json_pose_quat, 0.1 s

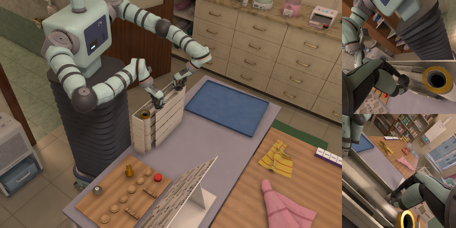R 453 -149 1098, -1 1 -100, 97 -23 -1, 10, tips 14 24 104, 13 58 105, 5 37 54. L 498 12 1100, 0 -1 -100, 77 64 -1, 11, tips 13 -24 104, 12 -57 105, 6 -37 53. Base. Camera 821 -1034 1968, -23 68 -69, 93 36 4
{"right": {"position": [0.453, -0.149, 1.098], "rotation": [0.006, -0.785, -0.620, 0.002], "gripper": 0.010, "thumb": [0.014, 0.024, 0.104], "index": [0.013, 0.058, 0.105], "middle": [0.005, 0.037, 0.054]}, "left": {"position": [0.498, 0.012, 1.100], "rotation": [0.000, 0.424, 0.906, -0.006], "gripper": 0.011, "thumb": [0.013, -0.024, 0.104], "index": [0.012, -0.057, 0.105], "middle": [0.006, -0.037, 0.053]}, "base": [0.000, 0.000, 0.000]}

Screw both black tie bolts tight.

{"right": {"position": [0.452, -0.150, 1.099], "rotation": [-0.002, -0.821, -0.571, 0.001], "gripper": 0.000, "thumb": [0.014, 0.031, 0.102], "index": [0.014, 0.045, 0.102], "middle": [0.005, 0.038, 0.053]}, "left": {"position": [0.498, 0.013, 1.100], "rotation": [0.002, 0.478, 0.878, 0.002], "gripper": 0.000, "thumb": [0.012, -0.029, 0.103], "index": [0.014, -0.046, 0.102], "middle": [0.006, -0.038, 0.053]}}
